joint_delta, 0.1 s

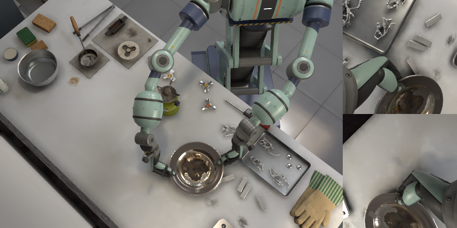R joints 80 45 -107 36 138 -52 80, 711 -435 796, 44 80 -41, 11 -50 -86, 0, tips 15 38 125, 21 53 125, 4 50 126, -13 47 122. L joints 74 -15 -91 37 73 -47 162, 677 -222 795, 41 -82 -39, -5 -45 89, 0, tips 15 -37 124, 21 -52 124, 4 -50 125, -13 -47 122. Torso joints 333. Camera 1099 -419 2404, -38 0 -92, 6 100 -3

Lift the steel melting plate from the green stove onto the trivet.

R500499500497499498500500t501507497i500497499m500498499r500498499 L498498500497501499496501t500493499i500502499m500501499r500501500
